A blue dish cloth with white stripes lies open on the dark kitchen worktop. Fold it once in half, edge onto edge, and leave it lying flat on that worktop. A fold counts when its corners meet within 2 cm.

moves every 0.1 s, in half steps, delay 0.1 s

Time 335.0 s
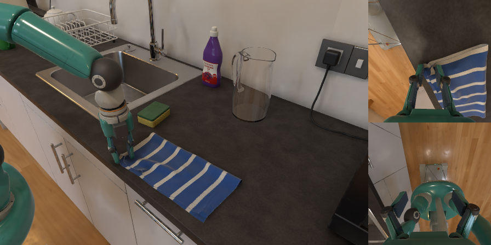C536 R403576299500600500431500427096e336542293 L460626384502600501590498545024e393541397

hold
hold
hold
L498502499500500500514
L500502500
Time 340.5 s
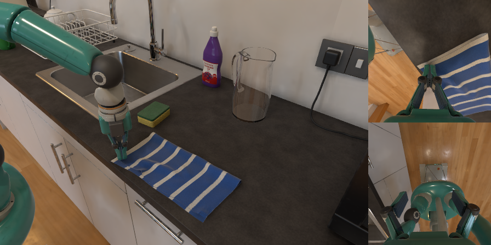C536 R404576299500600500431500427096e336542293 L459622384500600499596500529000e393540397

L513408502500500500540
L520404502500500500540
L528406502502500501540
L531416505502500501540
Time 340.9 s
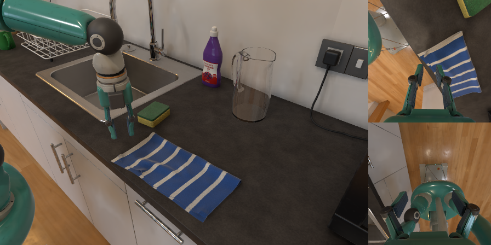C536 R403576299500600500431500427096e336542293 L463603384500600499596500529037e391540397

L531430505500500500540
L519460504500500500538
hold
hold
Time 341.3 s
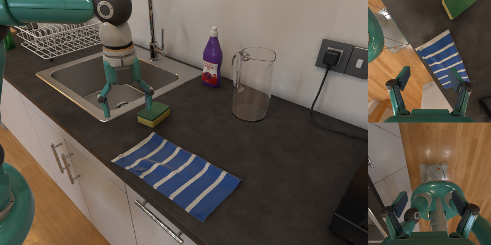C536 R404576299500600500431500427096e336542293 L468591385500600500596500528092e397541395

L500498500
L497504500500502500460
L488532499500506500460
L478564499500512500460
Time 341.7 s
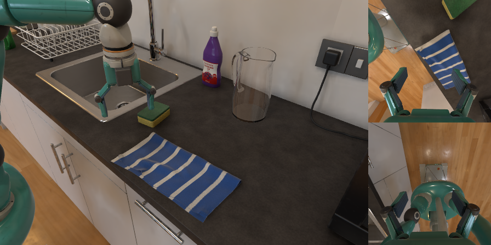C536 R404576299500600500431500427096e336542293 L467592385500600500596500527096e397541395

L476582500500516500500
L480584501500516500460
L486570500500514500460
L493552500501510498460
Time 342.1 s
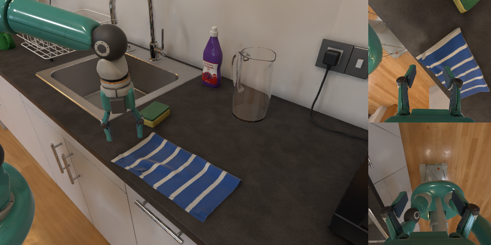C536 R403576299500600500431500427096e336542293 L463610385499600500599501516056e393540396

L497528500501506498468
L497508500498502499500
hold
L500496500
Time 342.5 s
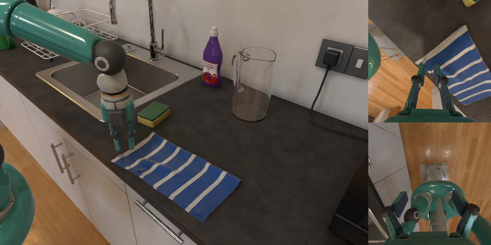C536 R404576299500600500431500427096e336542293 L462616385500600500599500513021e393540396

hold
hold
hold
L498516499501500498500
L497534498
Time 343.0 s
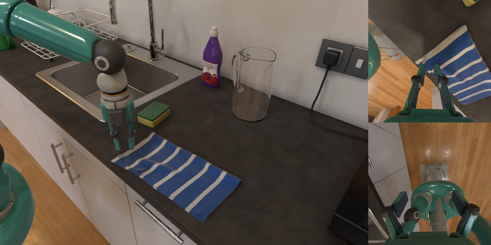C536 R403576299500600500431500427096e336542293 L462616384501600500599499513021e393540397

L494534498
L493522500
L492514501
L493512500
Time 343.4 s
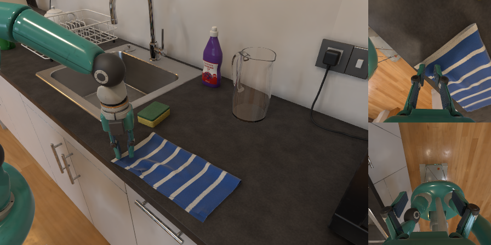C536 R403576299500600500431500427096e336542293 L461623384501600500599499513021e394541396

L496512499
L497510500
L497506500
hold
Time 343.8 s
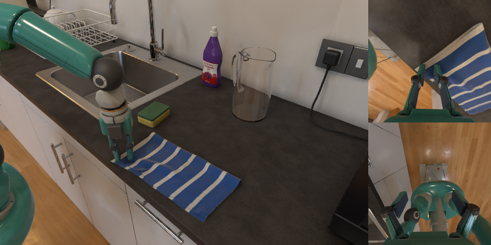C536 R403576299500600500431500427096e336542293 L460625384501600500599499513020e394541396

hold
L500504500500500500493
hold
hold
hold
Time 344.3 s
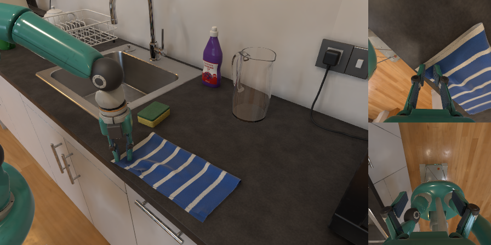C536 R403576299500600500431500427096e336542293 L460626384501600500599499513018e393541396

L502504501
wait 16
L502500501
L502480501
L502452501501500498540
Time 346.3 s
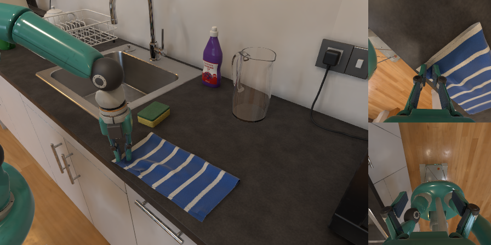C536 R403576299500600500431500427096e336542293 L460625384501600500599499513014e394541396

L504424501501500498540
L508408499500500500540
L516402499499500502540
L522404501500500500540
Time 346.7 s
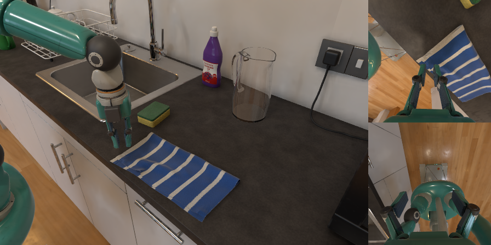C536 R403576299500600500431500427096e336542293 L461611384502600501599498513022e391540397

L524414500500500500540
L523430502500500500540
L514460500500500500535
L506486499
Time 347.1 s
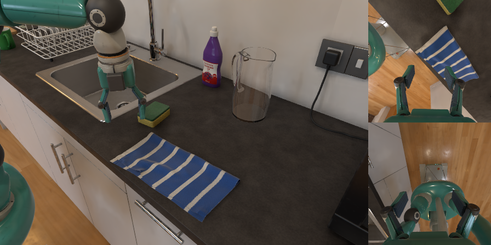C536 R403576299500600500431500427096e336542293 L466592384502600501599498513076e394541396

hold
hold
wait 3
L502500501
hold
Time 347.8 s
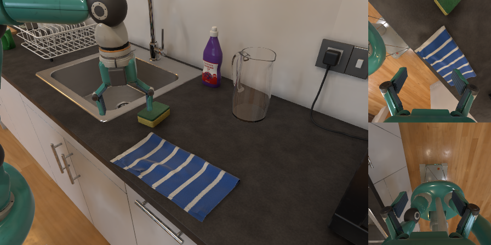C536 R403576299500600500431500427096e336542293 L467591384502600501599498513096e395541396

L500498500
hold
hold
L489520509500480503460
L480542518500460503460
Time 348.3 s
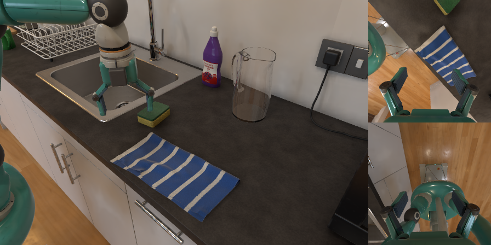C536 R403576299500600500431500427096e336542293 L467591384502600501599498513096e395541396

L477550518500452503460
L478550517502452504460
L482552514502452504460
L485552514502454504466
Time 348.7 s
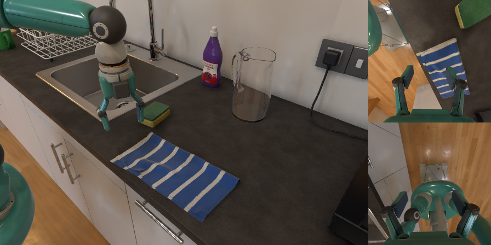C536 R403576299500600500431500427096e336542293 L462602388499600502589501545066e392540397

L486552512500454503500
L489552509500454503500
L493548507500458503500
L495540504500466503500
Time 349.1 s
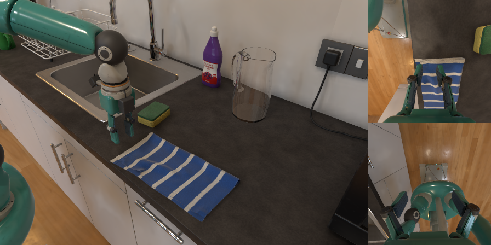C536 R403576299500600500431500427096e336542293 L460614390495600501568502573032e392540397

L496522502502482501500
hold
L500496500500500500500
L500496500
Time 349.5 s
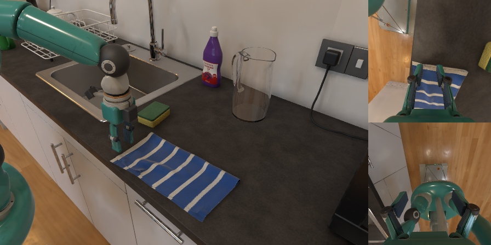C536 R403576299500600500431500427096e336542293 L459620391494600501555502583032e394541397

L499500502
L493508503500492500500
L490518503500486500500
L496520502
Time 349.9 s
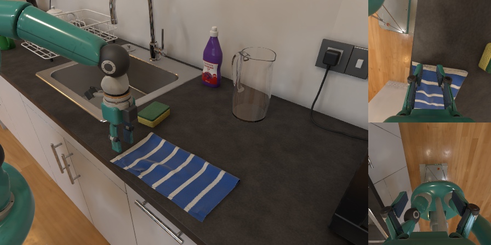C536 R403576299500600500431500427096e336542293 L458621391494600501553503585032e394541397

L499518502
L500514500
L498510499
L499506502
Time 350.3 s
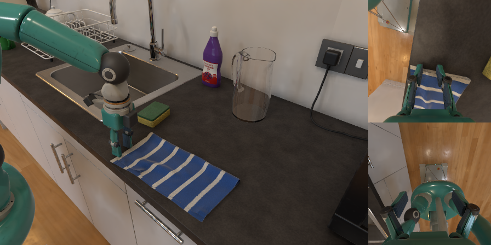C536 R404576299500600500431500427096e336542293 L458625391494600500550503587032e395541397

L499504502500500500500
hold
hold
L497504498499500502506
L496504495499500502511
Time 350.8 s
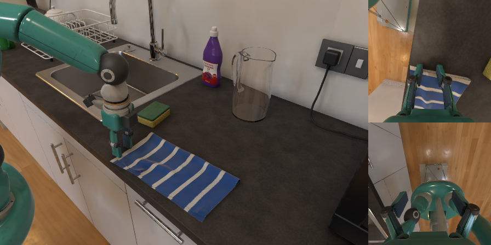C536 R403576299500600500431500427096e336542293 L458625391495600501550502587032e394541397

L496504495
L496504495
hold
hold
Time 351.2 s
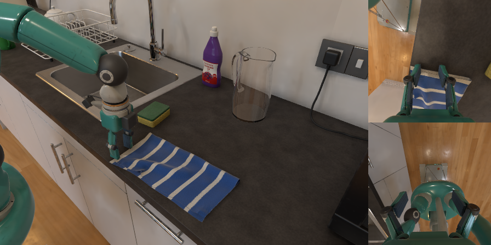C536 R403576299500600500431500427096e336542293 L457626390495600500550502587043e394541397

hold
hold
L498498499
L498476499
L501448498500504500540
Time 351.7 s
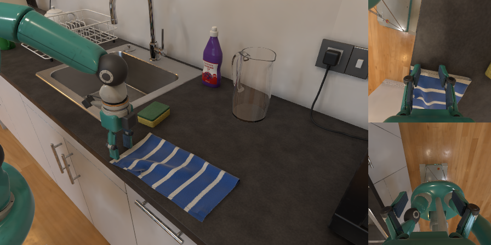C536 R403576299500600500431500427096e336542293 L457626390494600500550502587043e394541397

L505418496500516497540
L508400496500526497540
L515396493498530496540
L521400491498530496540
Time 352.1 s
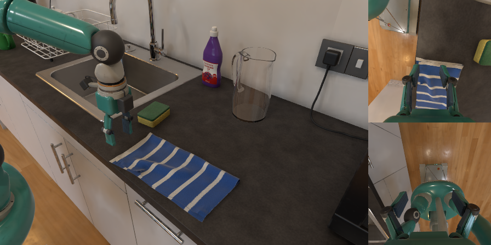C536 R403576299500600500431500427096e336542293 L458610389496600501559502581052e390540397

L525408489500528497532
L525424486500524497500
L516458492500516497500
L506486499
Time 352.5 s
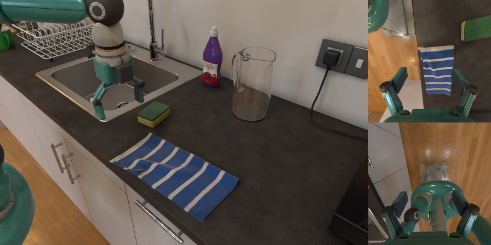C536 R403576299500600500431500427096e336542293 L463590387499600500574500567096e393540396

hold
hold
hold
hold
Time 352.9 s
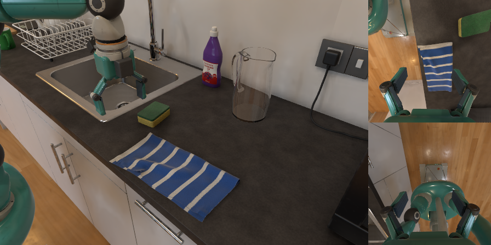C536 R403576299500600500431500427096e336542293 L464588387500600500576500565096e394541396

hold
hold
hold
hold
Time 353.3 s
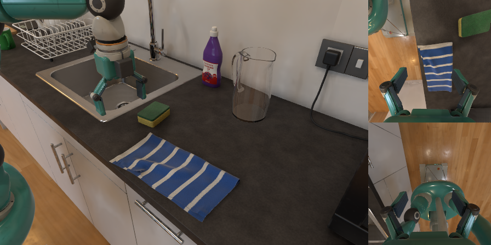C536 R403576299500600500431500427096e336542293 L464588387500600500576500565096e394541396

hold
hold
hold
hold
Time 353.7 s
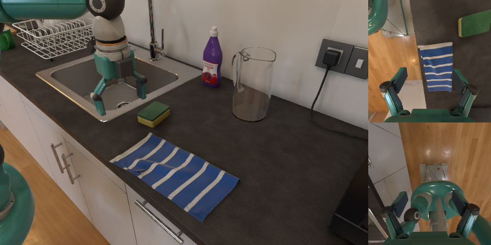C536 R403576299500600500431500427096e336542293 L464588387500600500576500565096e394541396

done
